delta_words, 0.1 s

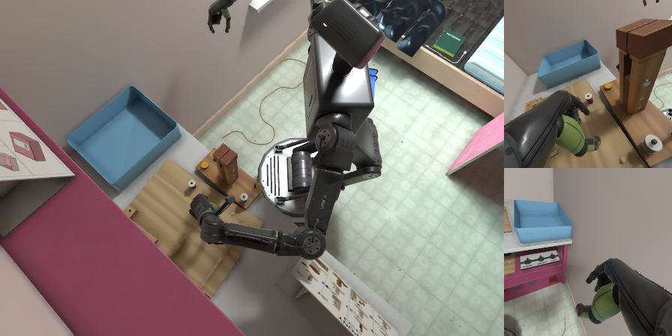R -130 1055 1044, 3 94 -35, -100 2 -3, 27, tips 15 18 125, 15 76 125, 6 44 74, -10 40 66, -21 39 60. L -140 1127 296, 22 94 26, 76 0 -65, 28, tips 15 -17 124, 15 -77 125, 6 -43 74, -10 -40 66, -21 -39 60. Base. Camera 1261, 1 93 36, 100 -1 0

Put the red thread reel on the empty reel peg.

R down 1 tipaway 0 open 1t500499500i500500500m500500500r500500499l500500500 L left 47 down 1 away 10 tipnear 1t500500500i500501500m500500500r500500500l500500500 B500500500
